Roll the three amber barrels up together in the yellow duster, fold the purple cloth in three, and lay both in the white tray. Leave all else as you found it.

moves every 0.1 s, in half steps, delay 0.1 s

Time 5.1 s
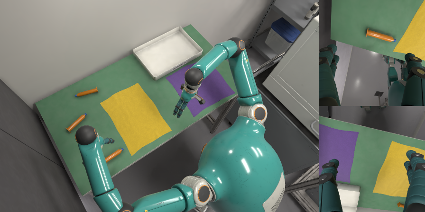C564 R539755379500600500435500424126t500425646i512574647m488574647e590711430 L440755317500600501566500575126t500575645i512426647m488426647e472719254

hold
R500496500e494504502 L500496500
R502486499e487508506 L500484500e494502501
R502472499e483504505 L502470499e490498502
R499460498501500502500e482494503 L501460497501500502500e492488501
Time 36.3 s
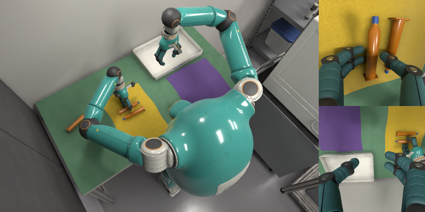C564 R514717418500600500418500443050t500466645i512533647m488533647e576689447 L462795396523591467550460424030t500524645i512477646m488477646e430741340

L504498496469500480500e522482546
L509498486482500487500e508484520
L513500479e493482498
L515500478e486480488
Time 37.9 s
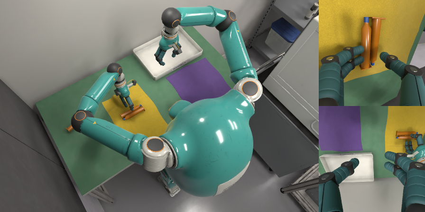C564 R514717418500600500418500443050t500466645i512533647m488533647e576689447 L465785391523591465550458425030t500524645i512477646m488477647e427724342

L465494487518498513500t500510500i500490500m500490500
L440490478531494520500m500491500
L420488472539490526500
L409488469538490528500
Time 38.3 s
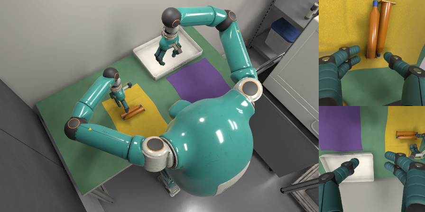C564 R514717418500600500418500443050t500466645i512533647m488533647e576689447 L455784389513597481556477421047t500533645i512469646m488469647e423721332

L406490468529490522500
L404494473517490514500
L402498473507490507500
L402502473501490501500
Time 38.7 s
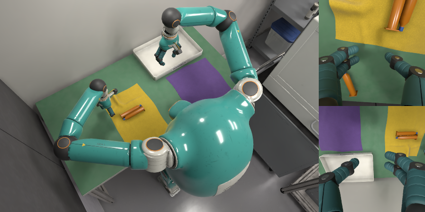C564 R514717418500600500418500443050t500466645i512533647m488533647e576689447 L435782383500600500564500423050t500534645i512467646m488467647e419715312

L403502471500490500500
L404504473500490500500
L403506471500490500500e502492479
L406510474500490500500e502496487
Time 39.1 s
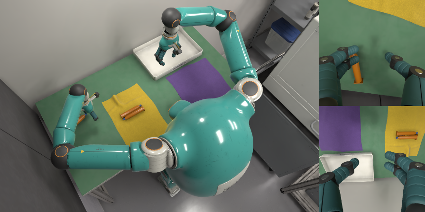C564 R514717418500600500418500443050t500466645i512533647m488533647e576689447 L414783377501600500570500428050t500534645i512467646m488467647e419713303

L410512476500490503500e500502494
L430514479499492501500
L452508485
L476502492501498501500
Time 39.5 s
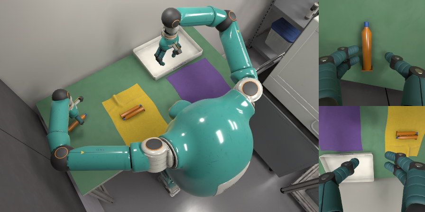C564 R514717418500600500418500443050t500466645i512533647m488533647e576689447 L396785372501600500574499433050t500534645i512467646m488467647e419714301

L493500498
hold
hold
R493516504500490500500e501500501 L499512501500498500500t500496500i500504500m500504500
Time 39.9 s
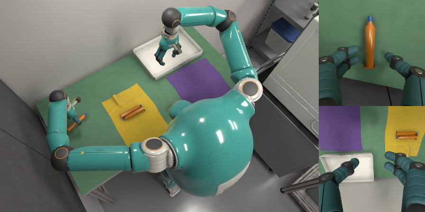C564 R514717418500600500418500443050t500466645i512533647m488533647e576688447 L395785371500600501574500433050t500534645i512467646m488467647e419714301

R486534511500476500500e504498501 L496524504i500505500m500505500
R477556519500460500500e507500502 L496540504500496500500t500495500m500505500
R470572523501448501500e503502500 L497544503t500495500i500505500m500505500
R466584528501442501500e491524505 L500544500t500495500i500505500m500505500
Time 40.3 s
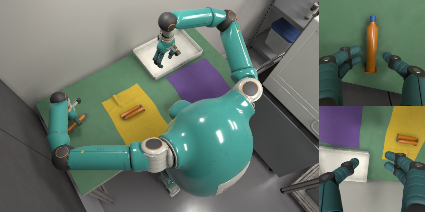C564 R511726421500600500432500426050t500466645i512533647m488533647e577688448 L394791372500600501576500435041t500530645i512471646m488472647e418716302

R466586528500440500500e481546510 L499532499t500495500i500505500m500505500
R464590526500438500500e479556509 L500518500t500496500i500505500m500505500
R464588526501438501500 L499506501500500500500t500496500i500505500m500505500
R464588526500438500500 Lt500496500i500505500m500505500
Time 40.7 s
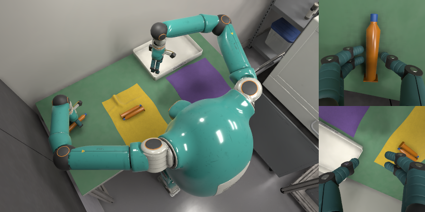C564 R503745427500600500471500404050t500466645i512533647m488533647e573696449 L394797372500600501576501435029t500524645i512477646m488478647e418719303

R463588528500438500500 Lt500496500i500505500m500505500
R463588528501438501500 L503504500t500496500i500505500m500505500
R464586526501438501500 L504500499t500496500i500505500m500505500
R466586525500438500500 L504486499499498499500t500501500i500499500m500506500
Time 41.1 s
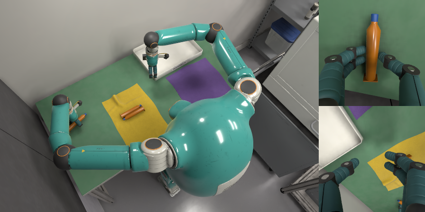C564 R495764432500600500516500401050t500466645i512533647m488533647e568709449 L393797372499600501576501435022t500520645i512482647m488479647e418719304

R467580526500442500500 L508468500499494499500t500501500i500499500m500506500
R474562519501456501500 L523452506500476500500t500498499i500502499m500501499
R484542512501470501500 L541450508500456500500t500492498i500506499m500502499
R493522507501484501500 L561456514500434500500t500489497i500508498m500505498
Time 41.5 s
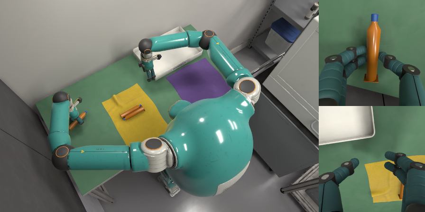C564 R489779437500600500551500414050t500466645i512533647m488533647e563718447 L397789373500600500584500445021t500520645i512482647m488483647e418716303

L576466516499418499500t500488496i500509497m500508497
L582472519499410499500
L580476517500410500500i500510497m500509497
R499500499500500500500 L583484517500410500500e500488514
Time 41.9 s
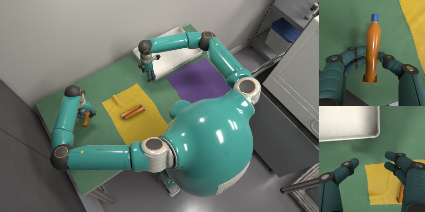C564 R488781438500600500555500416050t500466645i512533647m488533647e562720447 L413782376500600500600500502018t500518645i512483647m488483646e419713302

L583492517500408500500
L583498517499408499500
L580500517499410499500
L582500519500408500500
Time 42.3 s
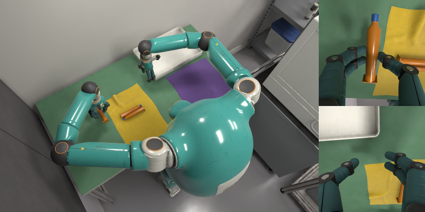C564 R488781437500600500555500417050t500466645i512533647m488533647e562720447 L431781380500600500578501563018t500518645i512483647m488483646e418712306

L582500519500408500500
L583502517500408500500e503506544
L583508517499410499500e505508548
L582510519500410497500
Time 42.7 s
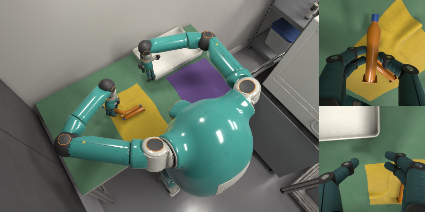C564 R488780438500600500555500417050t500466645i512533647m488533647e562720447 L449781384499600500521500598018t500518645i512483647m488483646e419714314

L580514517500410500500
L573516516500416500500
L563518514500430500500
L542518509499452499500
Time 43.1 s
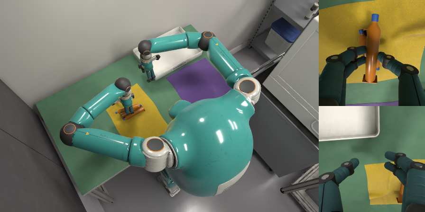C564 R488781438500600500555500417050t500466645i512533647m488533647e562720447 L465784387500600500460500592018t500518645i512483647m488483646e421718326

L523516503500474500500
hold
hold
L500500500
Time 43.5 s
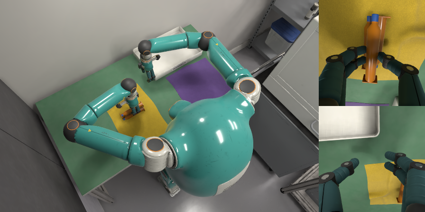C564 R488781437500600500555500417050t500466645i512533647m488533647e562720447 L470787388500600500445500583018t500518645i512483647m488483646e422721330

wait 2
L500506500
L500512500500502500500
L500518500500504500500
L500520500
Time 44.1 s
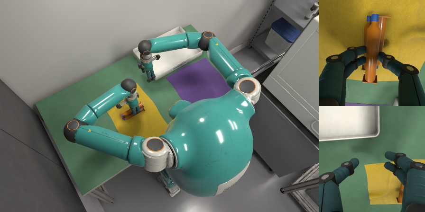C564 R488781437500600500555500417050t500466645i512533647m488533647e562720447 L470788388500600500446500584018t500518645i512483647m488483646e422722330

L500518500
L500512500
hold
hold
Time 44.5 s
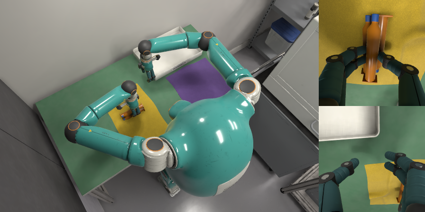C564 R488781437500600500555500416050t500466645i512533647m488533647e562720447 L470792388500600500447500585018t500518645i512484647m488483646e422724331

hold
Rt500496500i500504500m500504500 Lt500495498i500505498m500504499
Lt500499500i500500501m500500501
Rt500497500 Lt500501500i500498500m500498500
Lt500502500i500497500m500497500
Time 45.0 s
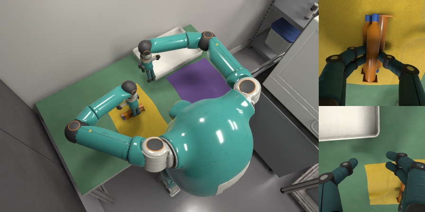C564 R488781437500600500555500416056t500463645i512536647m488536647e562720447 L470792388500600500447500585020t500519645i512482647m488482647e422724331

Lt500504499i500496499m500496499
Lt500508500i500492500m500493500
Lt500519500i500484500m500485500
Lt500516500i500485500m500486500
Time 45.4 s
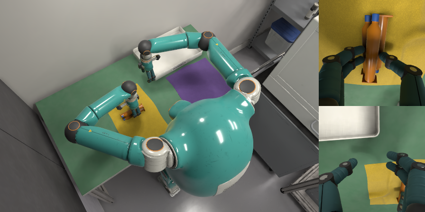C564 R488781437500600500555500417057t500463645i512536647m488536647e562720447 L470792388500600500447500585032t500525645i512477647m488476647e422724331

Lt500509500
Lm500495500
hold
hold
hold
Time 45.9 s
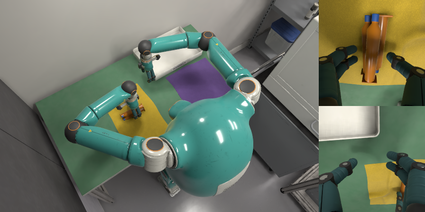C564 R488781437500600500555500417057t500463645i512536647m488536647e562720447 L470792388500600500447500585057t500538645i512464647m488464647e422724331

hold
L500498500
L500492500
L499478501
R499500499 L496462501
R492498494 L481456507
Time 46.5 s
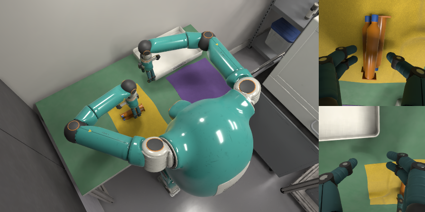C564 R488781437500600500555500416057t500463645i512536647m488536647e562720447 L469789388500600500447500585057t500538645i512464647m488464647e422723330

R482494490 L457456513
R472492482 L433466520
R465494475 L417478524e493476479
R462502472 L409492527500498500500
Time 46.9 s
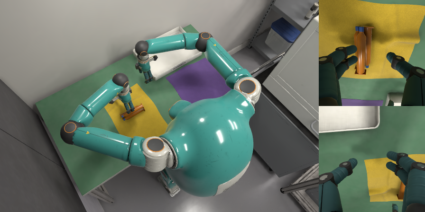C564 R484779435500600500555500417057t500463645i512536647m488536647e558719445 L459780391500600500447500585057t500538645i512464647m488464647e421717327

R462508475 L408506528
R464522477 L413522525500498500500
R468542478 L422542523
R473550481 L437548519
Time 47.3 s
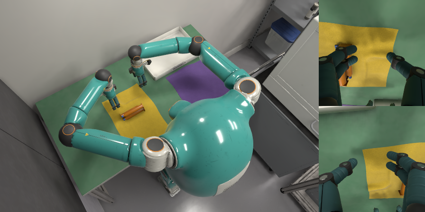C564 R476783429500600500555500417057t500463645i512536647m488536647e550721440 L440783397501600500445501584057t500538645i512464647m488464647e420716325

R482540487 L454540513
R490522493 L473524507501498501500
R497510497
hold
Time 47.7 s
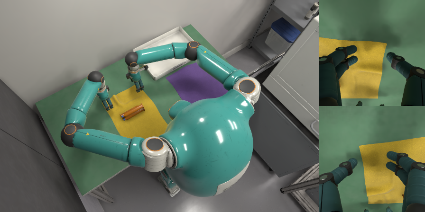C564 R472790427500600500555500416057t500463645i512536647m488536647e546725436 L431790399501600500445501583057t500538645i512464647m488464647e421721326

hold
hold
R499506499 L503508503
R497514497 L507514504
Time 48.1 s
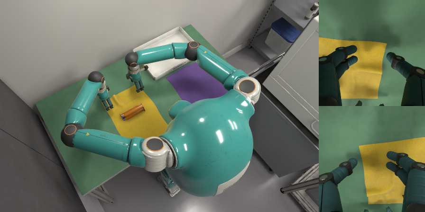C564 R472790427500600500555500416057t500463645i512536647m488536647e546726436 L432790399500600500445500583057t500538645i512464647m488464647e421721326

R499524496 L510524504
R497528497499500499500 L507528504497500500500
R499528499 L506528503
R499524499 L503522503
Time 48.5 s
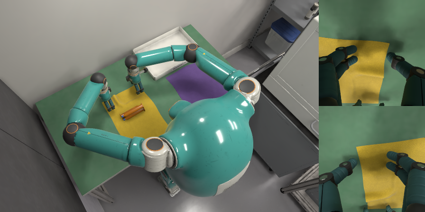C564 R472795426501600499555499416057t500463645i512536647m488536647e545728435 L433795400500600499445501583057t500538645i512464647m488464647e421723328

R500516500 L500516500
R500510500 L500512500
hold
R500510500 L500512500
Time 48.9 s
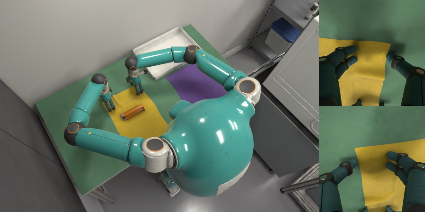C564 R472797426501600499555499417056t500463645i512536646m488536646e545730434 L433797400500600499445501583057t500537645i512463647m488463647e422724328

hold
Lt500501501i500501500
Rt500504500i500496500m500496500 Lt500496501i500504500m500504500
Rt500505500 L500510500t500495500i500505500m500505500
R499508501i500496500m500495500 L500508500t500495500
Ri500496500 Lt500495500i500505500m500505500
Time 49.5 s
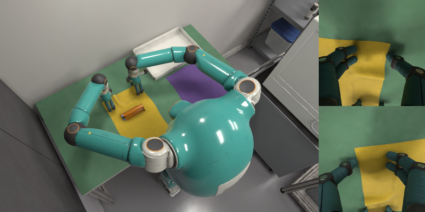C564 R472797426501600499555499417056t500462645i512535646m488535646e545730434 L433797400500600499445501583056t500537646i512464647m488464647e422725328

Li500505500
Rt500505500 Lt500495500i500505500m500505500
Rt500503500i500499500m500498500 Li500499500m500500499
Rt500507499i500495500m500495500 Lt500495500i500499500m500499500
Rt500511498i500492499m500492499 Lt500499500i500501500m500501500
Rt500512498i500491499m500491499 Lt500496499i500505500m500504500
Rt500509498i500490499m500490499 Lt500491498i500508499m500507499
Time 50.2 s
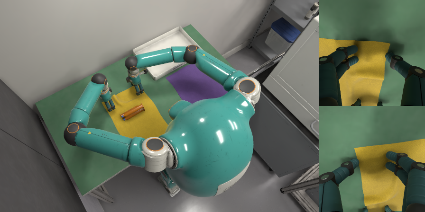C564 R472797426501600499555499417049t500468645i512534646m488534646e545730434 L433797401500600499445500583053t500535646i512465647m488466646e422725328

Rt500506499i500489499m500489499 Lt500488498i500510499m500509499
Rt500505499i500490499m500489499 Lt500489498i500510499m500508499
Rt500504500i500491499m500489499 Lt500491498i500511498m500507499
Rt500504500i500492499m500490499 Lt500493499i500512499m500506499
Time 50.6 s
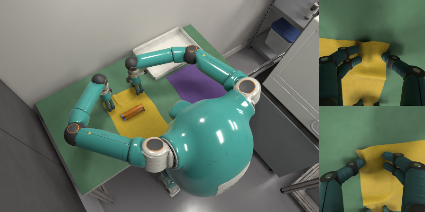C564 R472797425501600498555498417033t500478643i512527645m488528646e545730434 L434797400500600498445501583038t500526644i512468646m488474646e422725328

Rt500504500i500494500m500490499 L497506503t500495499i500512498m500505499
Rt500504500i500495500m500490499 Lt500496500i500511499m500505500
Rt500504500i500496500m500489499 Lt500496500i500510499m500505500
Rt500504499i500496499 Lt500496500i500509499
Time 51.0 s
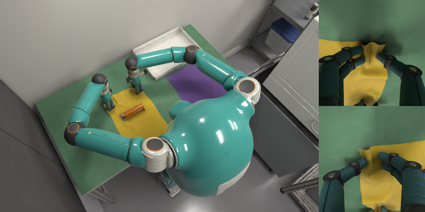C564 R472797425501600498555498417022t500483643i512519645m488525645e545730434 L434797400500600498445502583024t500519643i512475645m488480645e422725328

Rt500504499i500496499m500489498 Lt500496500i500509499m500504500
Ri500496499 Lt500496499i500509499m500504499
Rt500503500i500497500m500491499 Lt500496499i500509499m500504499
Ri500497500m500492499 Lm500504500
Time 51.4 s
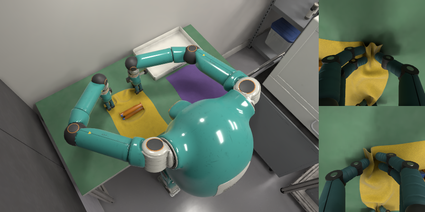C564 R472798426501600499555499417012t500487642i512514644m488519645e545730434 L434797400500600498445502583014t500514642i512480645m488485645e422725328

Rt500502500 Lt500497500i500507499m500503500
Rt500503500i500497500m500492499 Li500507499m500503500
Rm500493499 Lt500497500
Ri500497500m500493499 Li500507499m500503500
